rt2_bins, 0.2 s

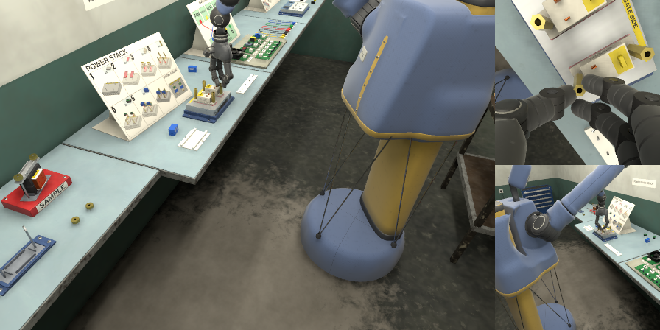R 696 -171 928, -1 0 -100, 51 -86 -1, 0, tips 0 -12 176, 15 14 178, -15 4 175. Base. Camera 751 1184 1579, -10 -77 -63, -99 11 3

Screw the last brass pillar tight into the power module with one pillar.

0 128 129 129 128 128 90 255 128 130 127 128 127 127 128 127 127 128 128 128
